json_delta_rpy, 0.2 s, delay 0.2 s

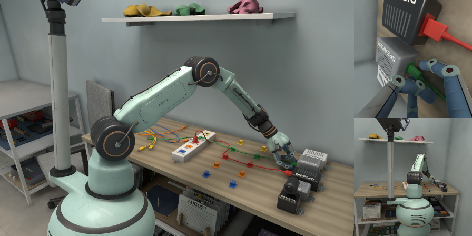R 543 -429 33, 12 -66 -74, 18 75 -63, 33, tips 0 29 102, 21 10 146, -20 9 147. Base. Camera -478 -604 622, 73 57 -37, 60 -80 -3

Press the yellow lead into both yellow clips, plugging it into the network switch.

{"arm": {"position": {"x": 0.2, "y": 0.1, "z": 1.9}, "grip": 0.21, "middle": {"middle_x": 1.2, "middle_y": 0.2, "middle_z": -0.2}}}
